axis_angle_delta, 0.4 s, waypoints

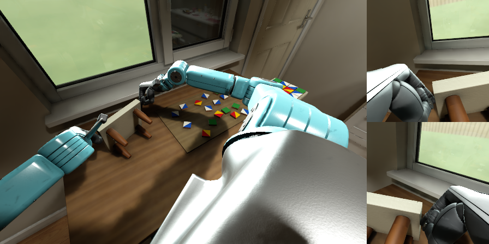R 526 -372 936, 16 51 -84, 97 -23 5, 0, tips 21 44 80, 17 47 124, 6 44 74. L 534 -167 933, 15 -51 -84, -98 -21 -4, 0, tips 21 -44 80, 17 -47 124, 6 -43 74. Base. Head -57 47. Camera 121 -68 1338, 37 -58 -73, -84 -54 0

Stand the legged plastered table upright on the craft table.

right position: -0.1 1.1 -0.9; rotation: 0.83 -0.05 0.56 1.4; thumb: 0.0 0.0 0.1; index: 0.1 -0.8 -0.3; middle: 0.0 0.0 0.0
left position: -0.6 -1.1 -0.7; rotation: -0.67 -0.01 -0.74 1.7; thumb: 0.1 -0.1 0.0; index: 0.1 0.6 -0.2; middle: 0.0 0.0 0.0
base: 0.0 0.0 0.0
